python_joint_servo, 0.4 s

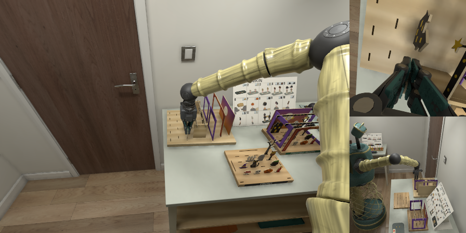R joints 122 32 40 102 -66 -57 58, 753 -186 87, -1 0 -100, -12 -99 0, 2. Torso joints 611. Base. Camera 136 -15 673, 78 -13 -62, -16 -99 0
arm.servo_j([2.121, 0.564, 0.701, 1.782, -1.155, -0.993, 1.009])
arm.gripper.move(0.002)
torso.move(0.611)
base.move(0.000, 0.000, 0.000)

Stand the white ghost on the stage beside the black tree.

arm.servo_j([2.207, 0.586, 0.740, 1.784, -1.091, -1.091, 0.978])
arm.gripper.move(0.000)
